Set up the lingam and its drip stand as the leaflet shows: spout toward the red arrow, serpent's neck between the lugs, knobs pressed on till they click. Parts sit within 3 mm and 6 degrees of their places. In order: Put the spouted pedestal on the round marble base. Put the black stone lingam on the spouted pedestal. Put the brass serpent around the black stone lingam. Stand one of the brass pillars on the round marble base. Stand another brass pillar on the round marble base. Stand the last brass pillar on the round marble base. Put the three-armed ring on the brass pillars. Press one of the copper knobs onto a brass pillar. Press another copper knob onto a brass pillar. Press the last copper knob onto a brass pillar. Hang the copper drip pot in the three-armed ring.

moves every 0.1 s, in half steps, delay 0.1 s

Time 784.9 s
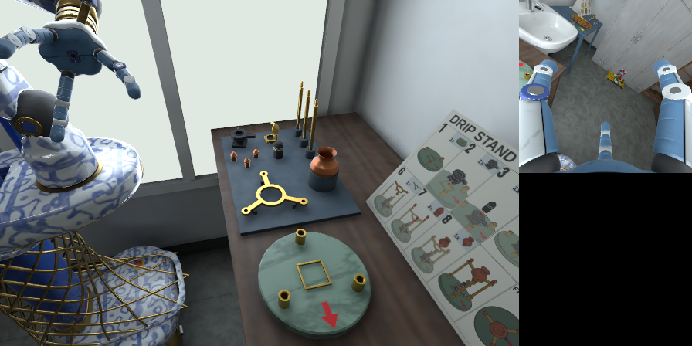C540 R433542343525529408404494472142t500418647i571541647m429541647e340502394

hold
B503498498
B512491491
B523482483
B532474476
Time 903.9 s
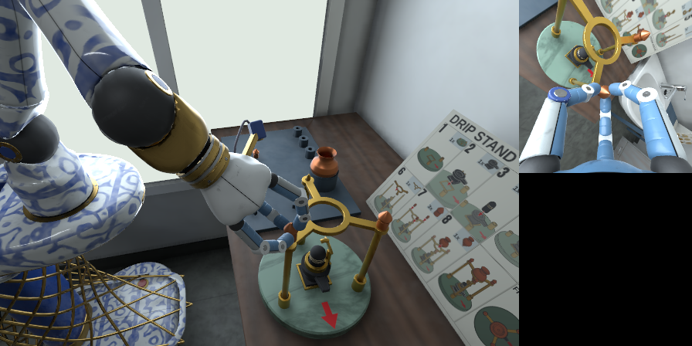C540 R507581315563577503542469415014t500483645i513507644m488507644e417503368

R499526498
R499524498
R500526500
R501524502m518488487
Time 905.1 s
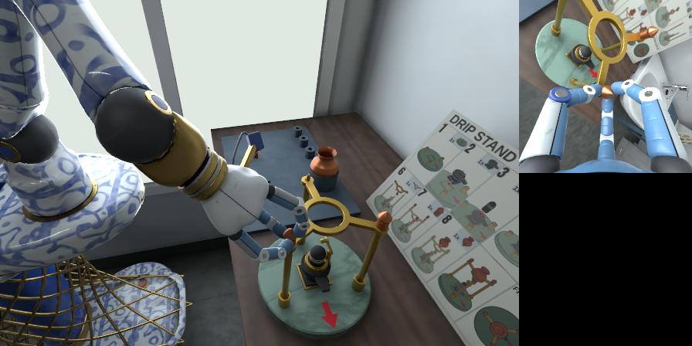C540 R507585315564577503542468415013t500486643i516509645m492509643e417503368

Rt500500499i500501500m500501500
R500502500500500500500t500499500i501501500m500501500
Ri502501499m499501499
Rt500498500m499501499
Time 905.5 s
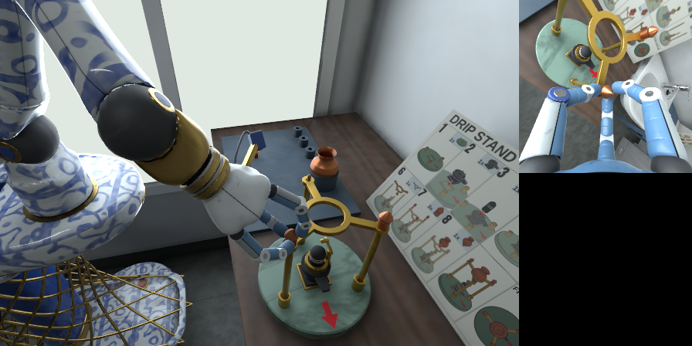C540 R507585315564577503542469415017t500484643i517510646m490510644e417503368

Rt500497500i502501500m498501500
hold
R498496501t500497501i502501501m495502501
R491484501t500494502i504502501m491503502
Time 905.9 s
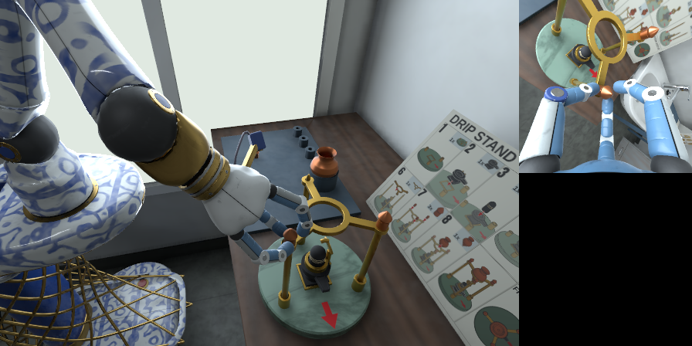C540 R507584315564577503542469415023t500481644i520511646m488511644e417503368

R481470503500498500500t500493502i504502501m490503502
R467472527500494500500t500494502m492502502
R457484558500488500500t500496501i502501500
R455504583500484500500m497500501
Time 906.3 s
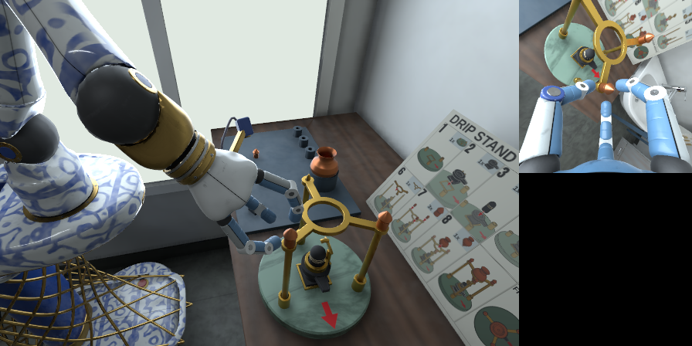C540 R502580319564577505544468416036t500474646i523513646m478514646e412501369

R458522593502482499500i501501500m498500501
R463534599502480499500
R466540600501478502500
R467542599501478502500
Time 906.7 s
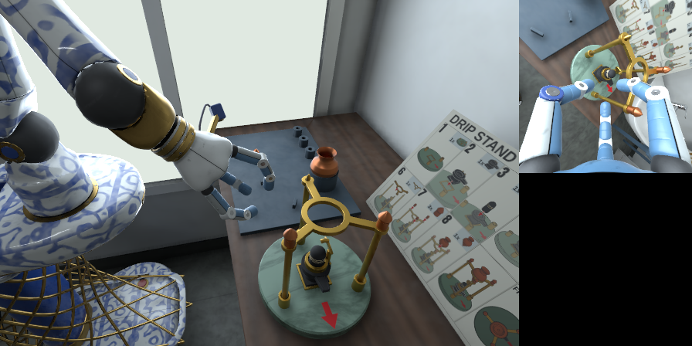C540 R494585339564576513555468423039t500473646i524514646m476514647e398497371

R472544598502478499500
R476544600502478499500
R480544603503476501500
R484542602503476501500
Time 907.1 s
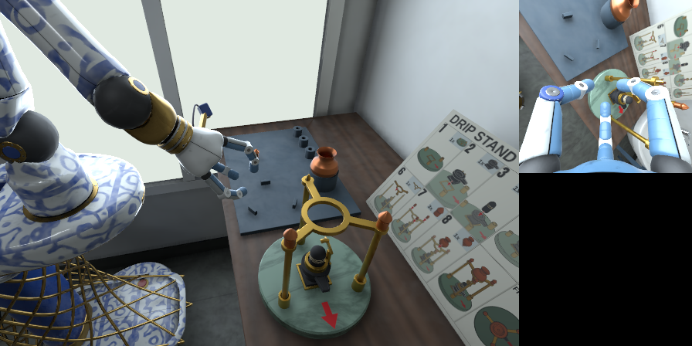C540 R489594361561575523566467432039t500473646i524514646m476514647e394496373

R488542602502478499500
R491544602502478499500
R495544604502476499500
R500544604502476499500
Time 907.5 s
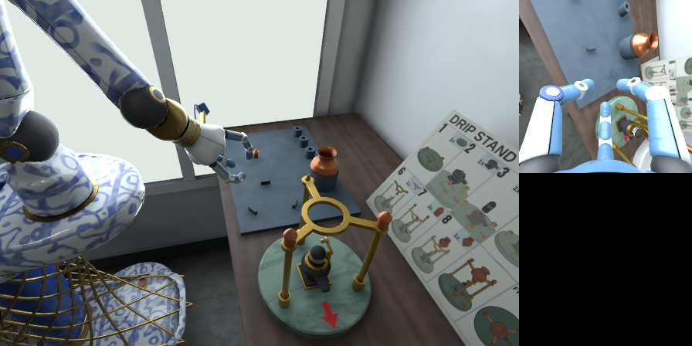C540 R487603382557575534576468444039t500473646i524514646m476514647e397496375

R504544603502478499500
R507542604502478499500
R510542604502478499500
R510542604502480499500e555526550
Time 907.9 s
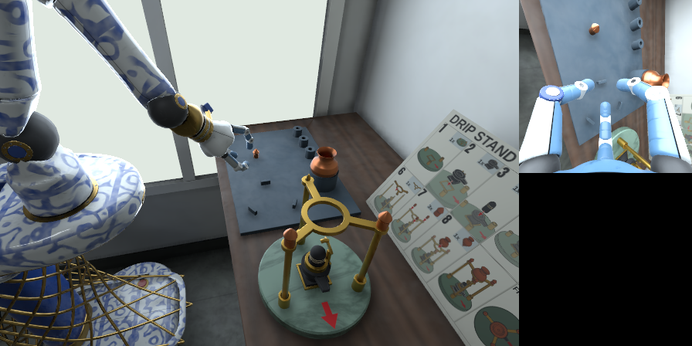C540 R488612405551575543584467457039t500473646i524514646m476514647e407499381

R511544603503480498500e553530554
R512540593502482496500
R513536578502486499500
R511528555502492499500
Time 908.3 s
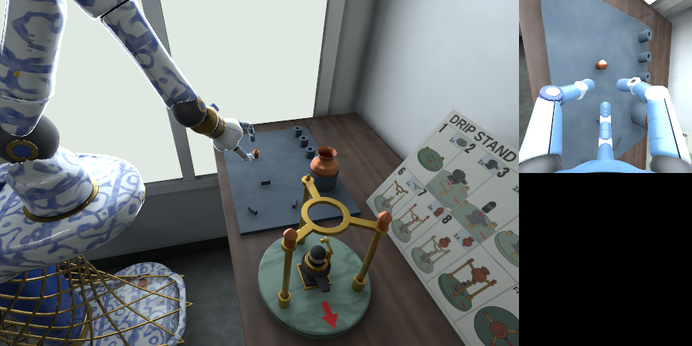C540 R490621425546574550589466468039t500473646i524514646m476514647e418505391

R509522535502494499500
R505514518
R504508507
hold
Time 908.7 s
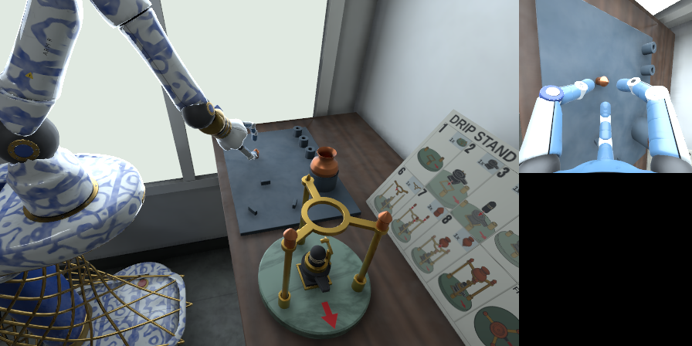C540 R492625432544573552590466471039t500473646i524514646m476514647e423509396

hold
R500500500
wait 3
R506508506m501499500
R511518512t500505498i493496497m508496497
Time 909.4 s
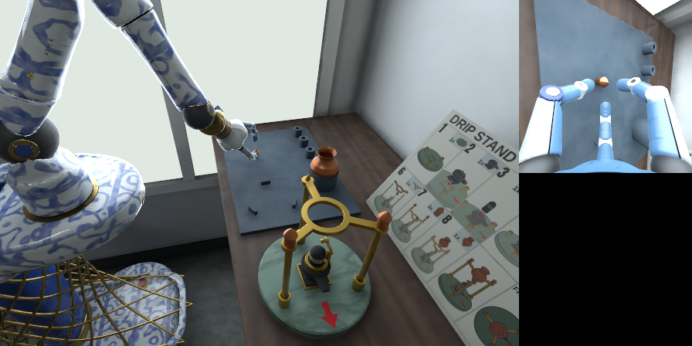C540 R492626432544573552590466471039t500473646i524514646m476514647e424510397

R514528517t500502500i499499500m502499500
R514532517t500502500i497498500m503498499
R513528516t500507498i491495497m509495496
R509520511t500503501i498499501m501499501
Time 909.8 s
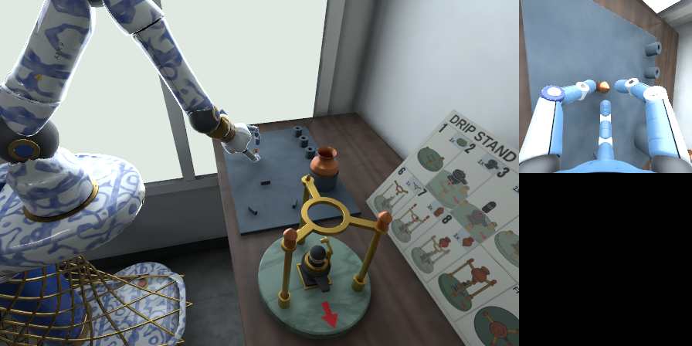C540 R495631435544573552590466471033t500475646i521512646m480512646e428514400

R504510507t500504499i496497499m505497499
R501504502t500510496i488493494m512493494
Rt500499501i502501501m498502501
Rt500495502m495503502
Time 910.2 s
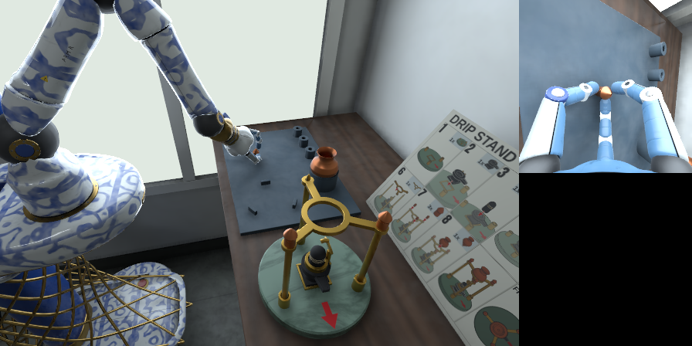C540 R496634437544573552590466471018t500482644i515508644m486507644e430516402

Rt500502500i495498499m504498499
Rt500513494i483491491m516491491
Rt500519491i477487486m523487486
hold
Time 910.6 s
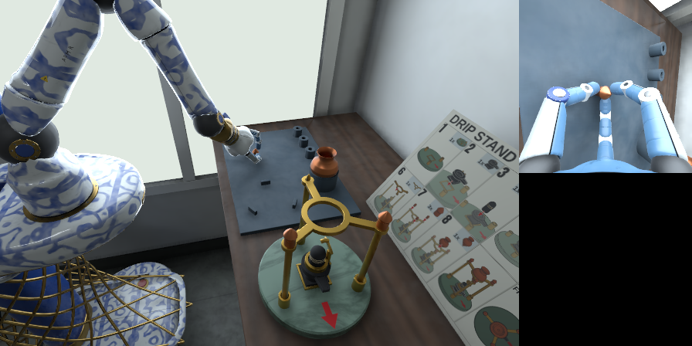C540 R496634437544573552590466471016t500483645i513507644m487507644e430516402

hold
hold
hold
R503482493500502500500
R505466482500504500500
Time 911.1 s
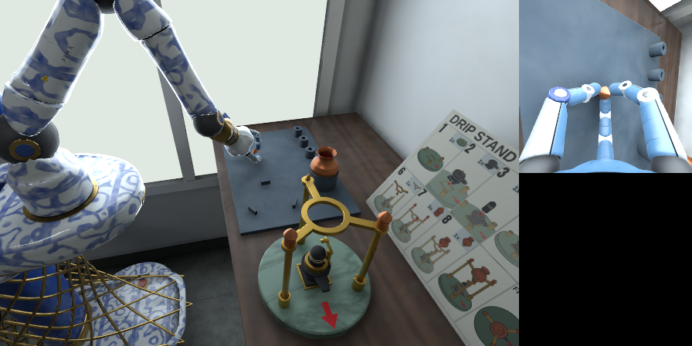C540 R496634437544573552590466471014t500484644i513507644m488507644e430516402

R511452462500506500500
R517446443500510500500
R522440425500514500500
R524438417500516500500
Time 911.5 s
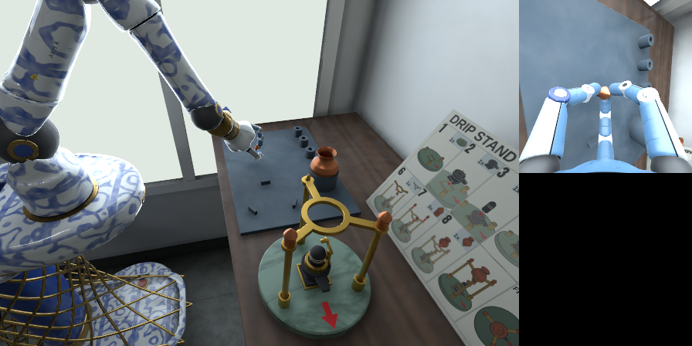C540 R498625429547573550588466467014t500484644i513507644m488507644e426511396

R526438413498516501500
R528440412498516501500
R528440412500518500500
R528440412500518500500
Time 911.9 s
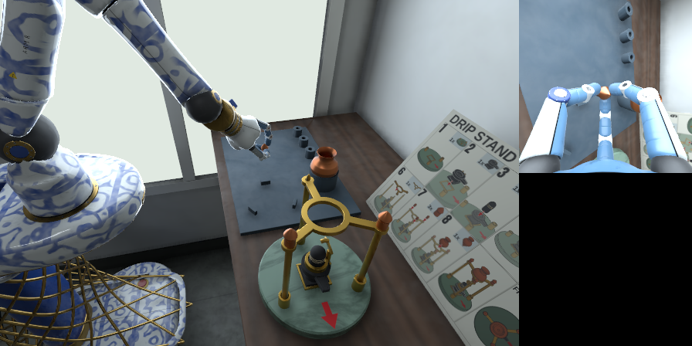C540 R504611408553574543583466456014t500484644i513507644m488507644e417503385

R526438413498518501500
R528438412498518501500
R528440412500518500500
R527440410500518500500
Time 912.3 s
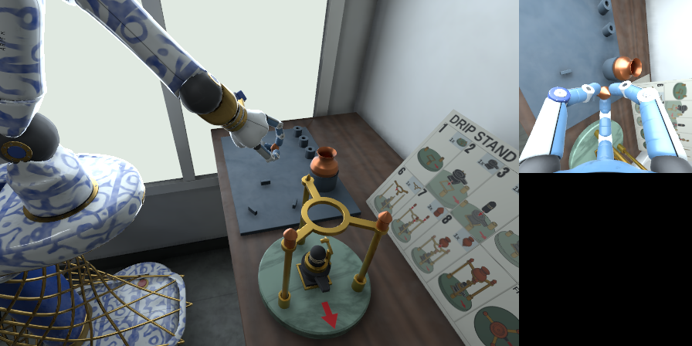C540 R509599392557574536578467447014t500484644i513507644m488507644e412501381

R526440413498518501500
R528440412498518501500
R528442412500518500500
R526444413500516500500
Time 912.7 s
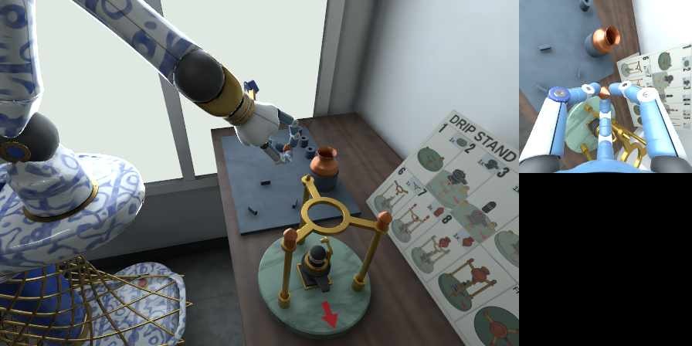C540 R515585371561575528570467436014t500484644i513507644m488507644e410500378

R525452418500514500500
R523462430499512498500
R516480448499508498500
R509496467500504500500
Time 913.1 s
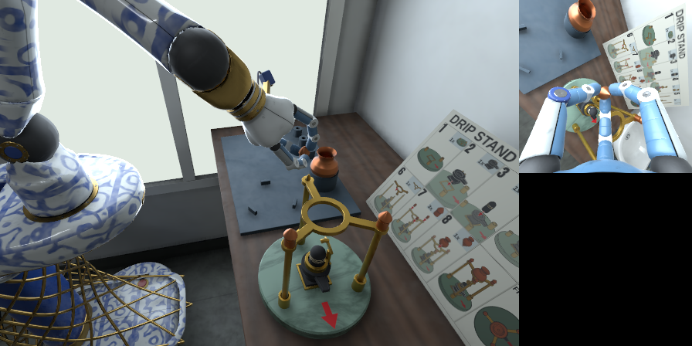C540 R519576354563575522563467430014t500484644i513507644m488507644e413501376

R505506482
R503508493499502498500
R500508500
R499506503
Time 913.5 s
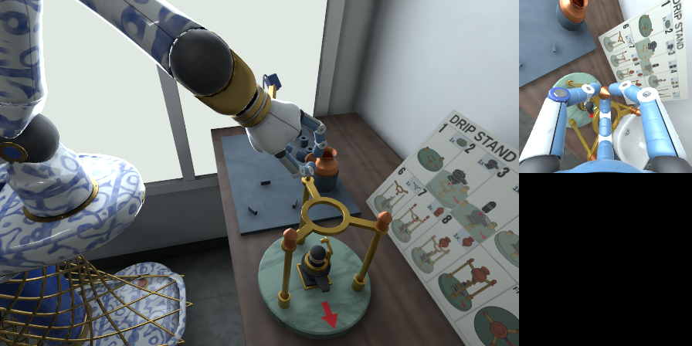C540 R520577351563575521562467429014t500484644i513507644m488507644e414502375

R500506500
hold
hold
hold
